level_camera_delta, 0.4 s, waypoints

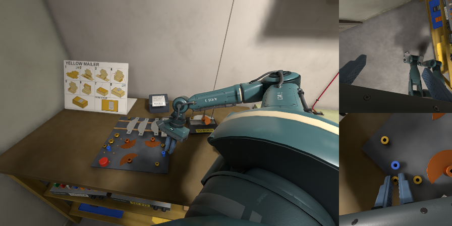R -2 473 367, -24 92 -30, -78 0 63, 13. L -559 140 -150, 0 100 0, 67 0 74, 110. Base. Head -48 37. Camera 499, 0 60 80, 100 0 0

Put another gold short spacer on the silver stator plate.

R500488500500500500494 B500500500
